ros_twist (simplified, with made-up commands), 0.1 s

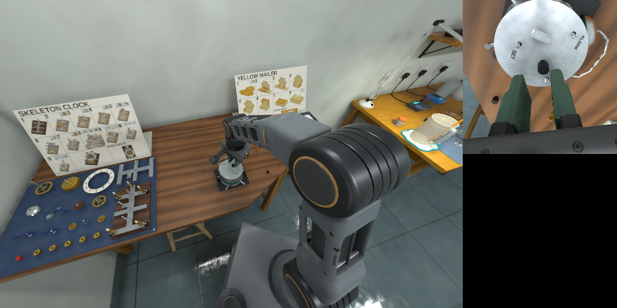R 376 285 117, 1 1 -100, 37 93 1, 24. Base. Head 17 52. Camera 11 189 643, 59 18 -79, 29 -96 0

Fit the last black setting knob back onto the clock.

twist: {linear: {x: 0.076, y: -0.217, z: 0.018}, angular: {x: 0.01, y: -0.02, z: -0.64}}
gripper: {position: 0.024}
cmd_vel: {linear: {x: 0.000, y: 0.000}, angular: {z: 0.00}}
head: {pan: 0.00, tilt: 0.00}
